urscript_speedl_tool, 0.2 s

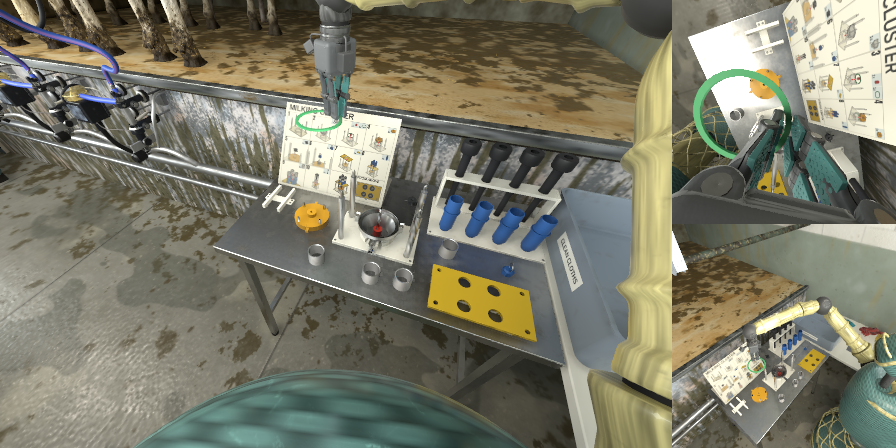R -2 262 668, 0 100 1, 80 0 60, 12. Camera 623, 0 71 70, 100 0 0

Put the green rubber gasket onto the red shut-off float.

speedl(in_tool([-0.207, 0.111, -0.052, -0.02, -0.02, -0.38]), a=5)
rq_move(237)
